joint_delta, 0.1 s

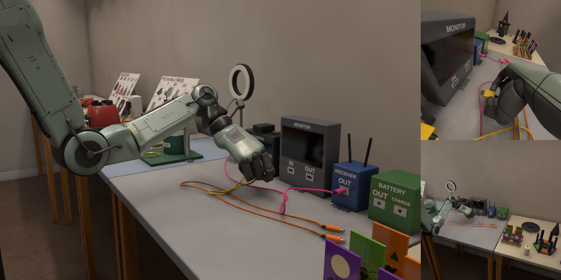R joints -49 15 95 -41 -95 101, 552 324 37, 31 23 -92, 60 -80 1, 6, tips 22 39 129, 24 74 131, 8 54 76, -14 52 68. Torso joints 629. Base. Camera 581 -569 346, -17 96 -22, 98 18 -2

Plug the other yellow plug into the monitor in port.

R498524455488526537494t504527484i505475483m500500500r500500500 B500500500
